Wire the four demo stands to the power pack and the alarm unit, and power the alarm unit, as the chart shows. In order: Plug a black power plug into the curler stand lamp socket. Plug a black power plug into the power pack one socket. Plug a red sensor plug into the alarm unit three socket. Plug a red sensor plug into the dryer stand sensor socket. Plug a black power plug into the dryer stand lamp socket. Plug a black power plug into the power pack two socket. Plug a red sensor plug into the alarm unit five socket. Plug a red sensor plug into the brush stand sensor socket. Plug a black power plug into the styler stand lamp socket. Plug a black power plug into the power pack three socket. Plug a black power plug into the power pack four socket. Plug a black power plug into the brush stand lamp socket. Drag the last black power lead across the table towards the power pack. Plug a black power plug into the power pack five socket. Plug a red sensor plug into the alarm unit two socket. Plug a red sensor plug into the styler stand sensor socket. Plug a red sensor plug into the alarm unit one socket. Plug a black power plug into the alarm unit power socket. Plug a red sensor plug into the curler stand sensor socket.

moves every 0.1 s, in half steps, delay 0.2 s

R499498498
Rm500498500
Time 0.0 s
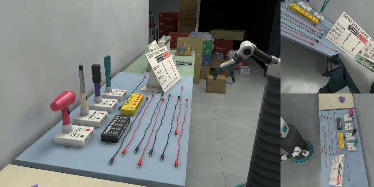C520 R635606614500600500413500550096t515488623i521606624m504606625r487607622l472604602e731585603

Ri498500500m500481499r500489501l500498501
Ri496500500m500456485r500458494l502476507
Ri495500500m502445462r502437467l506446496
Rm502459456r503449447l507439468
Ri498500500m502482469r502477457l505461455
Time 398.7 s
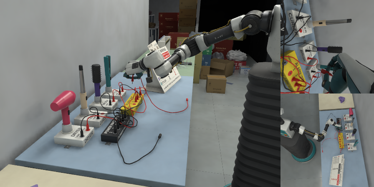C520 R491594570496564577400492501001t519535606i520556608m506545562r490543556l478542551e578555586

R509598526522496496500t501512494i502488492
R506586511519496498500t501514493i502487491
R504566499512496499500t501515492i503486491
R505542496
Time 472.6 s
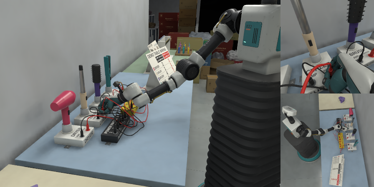C520 R448631540446573459438499579000t520541604i520552605m506545563r490543555l478542551e564574556

Rt501518488i504483489
Rt501519487i504482488
Rt501520486i504482487
hold
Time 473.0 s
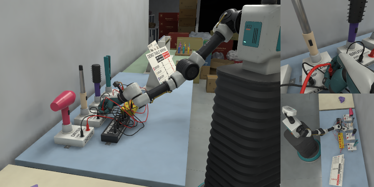C520 R448631540446573459438499578000t520541605i519551606m507545563r490543555l478542551e564574556

Ri504482486
hold
R515514506t501518487i504483488r500500501l500500501
R511508504t499508495i501494495m500500503r500500503l501499503
R507502502t498495501i499508500m500497506r500498508l501498507
R503498500t498488501i498514501m500498508r500498506l501498505
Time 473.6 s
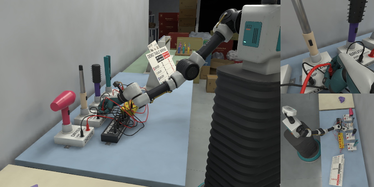C520 R448631540446573459438499579000t520541606i520551607m507545564r490542556l478541552e564574556

R501494502497500502500t498488502i497513501m500499508r500499505
R504488502494500505500t499491502i498509501m500501506r500500504l500500502
R505484504492500509500t499497500i499503500
R509484506492500509500t500499499l500500502
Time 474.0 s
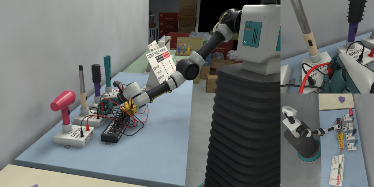C520 R448631541446572458438500579009t518530607i518565608m507543573r490540563l479539557e565575556

R510484507493500508500i500499500r500500502
R510488507495500506500r500500501
R509490506l501500501
R505494504498500501500
